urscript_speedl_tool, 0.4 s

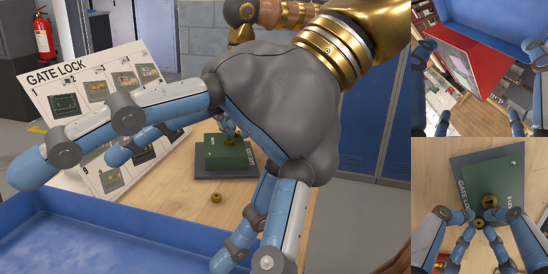R 76 351 805, 0 100 0, -57 0 82, 30, tips 0 -25 179, 24 0 179, 0 25 179, -25 0 179. L -45 184 224, -72 64 -25, 53 75 40, 195, tips 0 110 179, 110 0 179, 0 -110 179, -110 0 179. Base. Camera 1274, -1 42 91, 100 2 0

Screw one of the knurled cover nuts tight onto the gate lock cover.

speedl(in_tool([0.000, 0.001, 0.001, 0.02, 0.01, -1.89]), a=5) # right
rq_move(214) # right
set_thumb([0.000, 0.000, 0.000]) # right
set_index([0.004, 0.000, -0.001]) # right
set_middle([0.000, 0.000, 0.000]) # right
set_ring([0.000, 0.000, 0.000]) # right
speedl(in_tool([0.000, 0.000, 0.000, 0.00, 0.00, 0.00]), a=5) # left
rq_move(0) # left
set_thumb([0.000, 0.000, 0.000]) # left
set_index([0.000, 0.000, 0.000]) # left
set_middle([0.000, 0.000, 0.000]) # left
set_ring([0.000, 0.000, 0.000]) # left
set_base([0.000, 0.000, 0.000])
